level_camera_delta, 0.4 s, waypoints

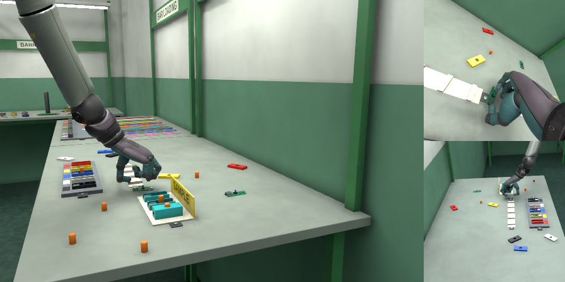R -197 284 891, -4 99 11, 97 2 23, 23, tips 16 21 107, 17 73 107, 6 44 74, -10 40 66, -22 39 59. Base. Camera 302, 0 19 98, 100 1 0

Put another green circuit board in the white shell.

R500516500500500500501t500500500i500500500m500500500r500500499l500500499 B500500500
